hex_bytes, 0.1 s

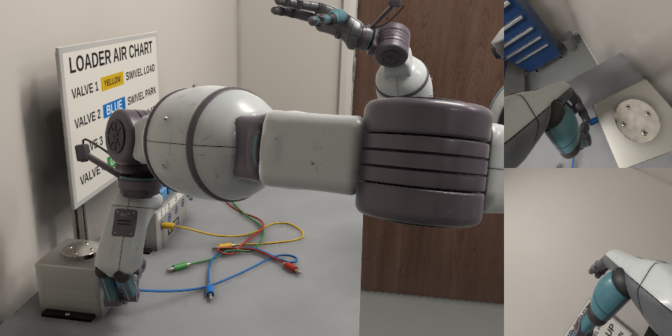R 105 36 1354, -83 -13 -55, -51 -24 83, 119, tips 21 -14 152, 30 130 154, 6 130 155. L -196 447 791, 1 90 43, 11 -43 90, 0, tips 20 -50 133, 28 -67 136, 9 -55 82. Camera 488, 0 30 96, 100 0 0

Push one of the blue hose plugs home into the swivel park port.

7FF8057FD8008008000008008008008008008008008008007C38037F8800800800FFF7F684E80F7F27B080A8007FF823
